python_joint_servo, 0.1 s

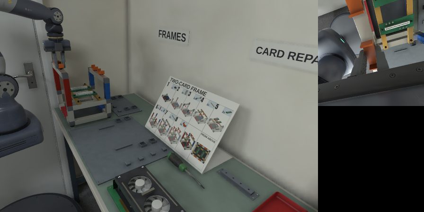R joints -14 -1 105 0 76 -64, 335 68 296, 1 0 -100, 98 -20 1, 21. Torso joints 516. Base. Camera -63 -953 547, 68 61 -41, 68 -73 5
arm.servo_j([-0.241, -0.021, 1.830, -0.002, 1.326, -1.125])
arm.gripper.move(0.021)
torso.move(0.516)
base.move(0.000, 0.000, 0.000)

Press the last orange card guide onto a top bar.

arm.servo_j([-0.239, -0.016, 1.833, -0.002, 1.321, -1.126])
arm.gripper.move(0.000)
